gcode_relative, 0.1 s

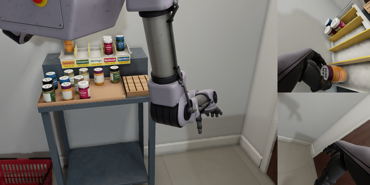R 514 -245 741, 18 -21 -96, 98 -6 20, 96, tips 15 -12 123, 26 105 124, 5 106 125, -16 106 122, -40 102 103. L 583 609 1010, 10 40 -91, -97 26 1, 43, tips 15 -16 125, 23 -75 126, 5 -74 125, -12 -43 55, -28 -40 51. Base. Camera -425 -476 1365, 76 46 -45, 51 -86 -2

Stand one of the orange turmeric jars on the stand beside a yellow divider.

T2 G91 G1 X0.1 Y0.6 Z-0.4 A0.0 B0.0 C0.0 S27.7
T2 M100 (thumb) 0.0 1.0 0.2
